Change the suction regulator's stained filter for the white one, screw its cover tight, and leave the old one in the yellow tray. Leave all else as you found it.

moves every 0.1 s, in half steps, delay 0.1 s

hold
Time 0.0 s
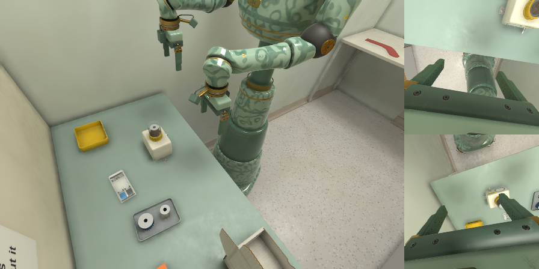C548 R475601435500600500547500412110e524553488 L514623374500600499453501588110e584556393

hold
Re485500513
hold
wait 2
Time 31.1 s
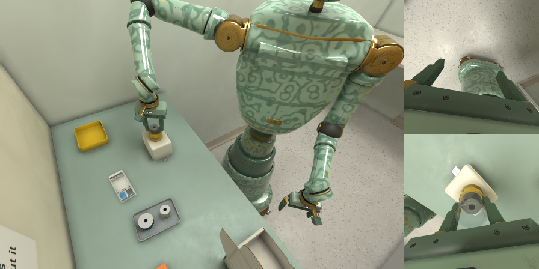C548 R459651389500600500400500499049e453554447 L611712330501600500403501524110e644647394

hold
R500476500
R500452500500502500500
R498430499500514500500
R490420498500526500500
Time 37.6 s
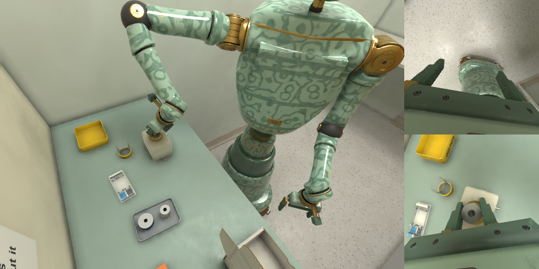C548 R455654391449582525546501589033e453556416 L611712330501600500403501524110e644647394

R472434503500482500500
R451440506502482501500e495492590
R422468510502482501500e500496580
R402494512501482503500e505486555
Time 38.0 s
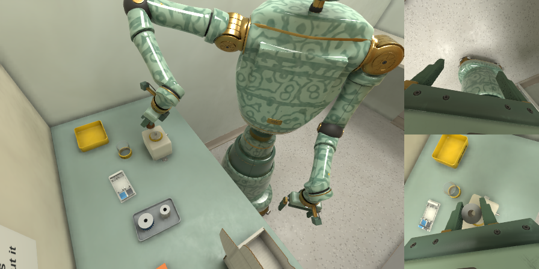C548 R449642391447583518533501594033e452553433 L611712330501600499403501524110e644647394

R394506514501482503500
R396510515500482500500
R394510514500482500500
R394512514499482502500
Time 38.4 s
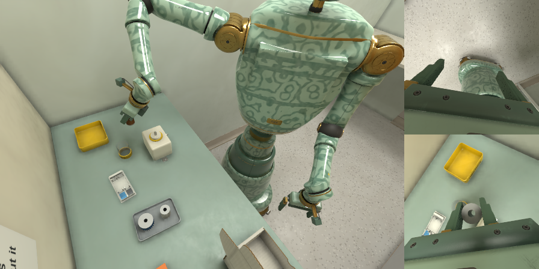C548 R427642394445583511520500598033e453549442 L611712330501600500403501524110e644647394

R394512514499480502500
R394510514499480502500
R394510514499482502500
R397516513499482502500
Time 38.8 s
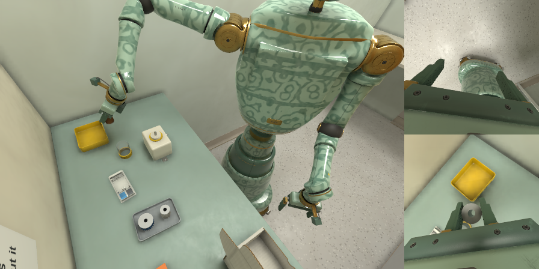C548 R404645397444583503506500600033e453550444 L611712330501600500403501524110e644647394

R401532513499482502500
R413548510499480502500
R434568509499480502500
R458574505499482502500
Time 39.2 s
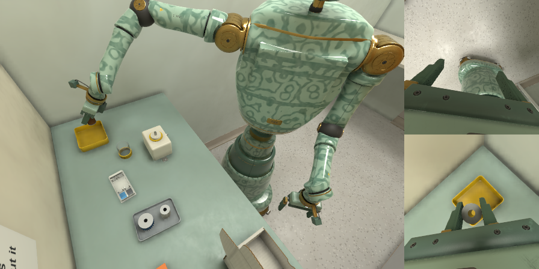C548 R383652399444583495492500600033e451563445 L611712330501600500403501524110e644647394

R479562501501482503500
R493542501501484503500
R499520502
hold
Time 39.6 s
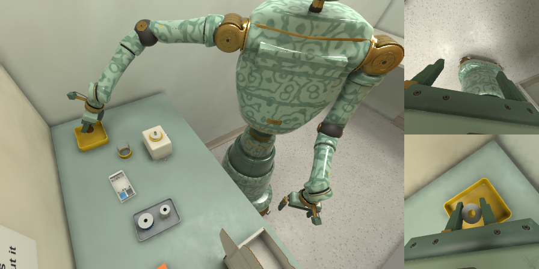C548 R377666399444582488479500598033e452579446 L611712330501600500403501524110e644647394

hold
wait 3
R499498502
hold
hold
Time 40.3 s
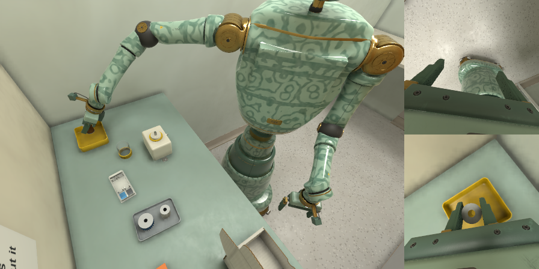C548 R377666400444582488479500598033e452580446 L611712330501600499403501524110e644647394

R502516501
R502534501
R501542498
R501540498
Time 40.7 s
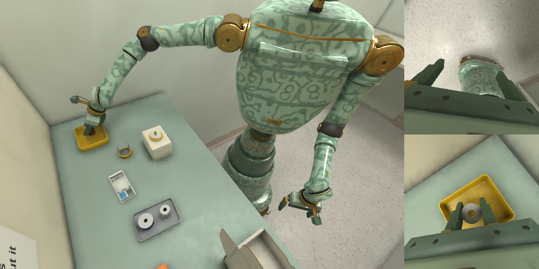C548 R377671400444582488479500598033e452584446 L611712330501600499403501524110e644647394

R500532500
R502522501
R502510501
R500502500500498500500
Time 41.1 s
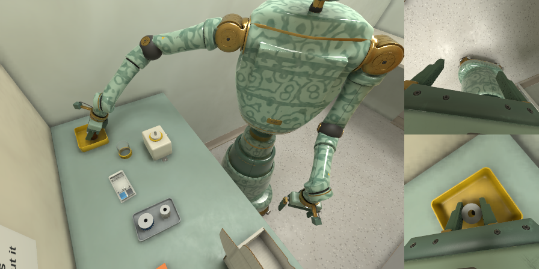C548 R377678400444582488479500598034e454592445 L611712330501600499403501524110e644647394

hold
R500502500500500500500
hold
R500502500500500500517
hold
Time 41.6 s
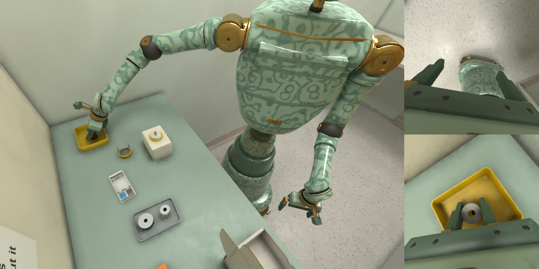C548 R377678400444582487478500598033e454592444 L611712330501600499403501524110e644647394

hold
hold
R501494503
R501472503
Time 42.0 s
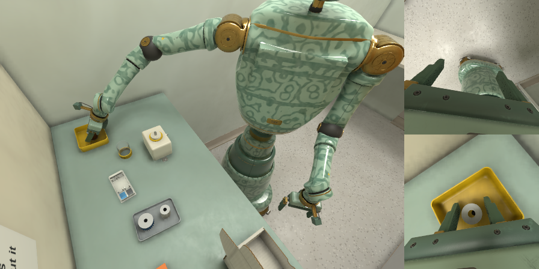C548 R377678399444582487478500598050e454592444 L611712330501600499403501524110e644647394

R500446500501498498500
R504420495501490494500
R514406489502480490500
R537412469503474488500
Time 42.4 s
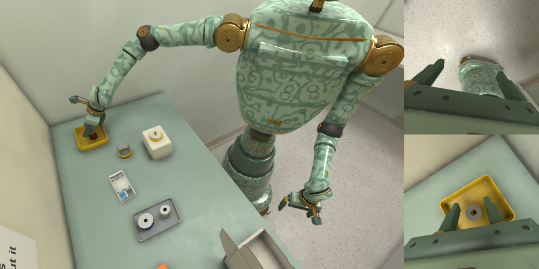C548 R377667399446583486475500597050e452580446 L611712330501600500403501524110e644647394

R559430450504474486500
R574458435506476487500
R583482426506474487500
R587496423506474487500
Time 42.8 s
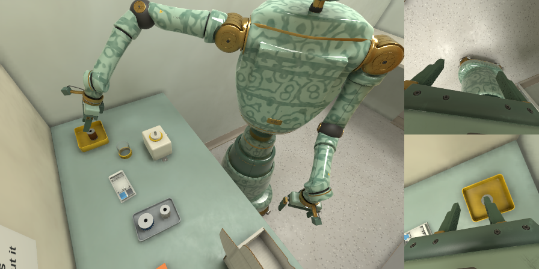C548 R389652389457588480457500590050e451562445 L611712330501600499403501524110e644647394

R587502423506474487500
R587504423505474489500
R586502425505476489500
R586500425507476490500
